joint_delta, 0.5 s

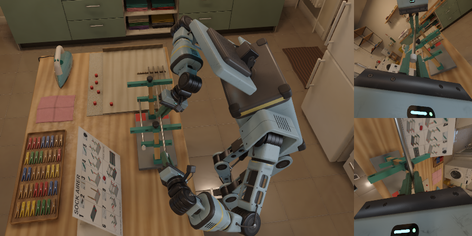R joints 152 1 -97 97 -89 83 5, 469 79 342, 58 1 -82, 82 1 58, 9. L joints 54 50 6 104 -52 79 -101, 468 289 340, 18 -98 -11, -58 -2 -82, 17. Torso joints 418. Base. Camera 532 995 1384, -9 -65 -76, -99 12 2

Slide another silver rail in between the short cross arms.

R506502507503507506500512 L497504508491506509494483 B500500500
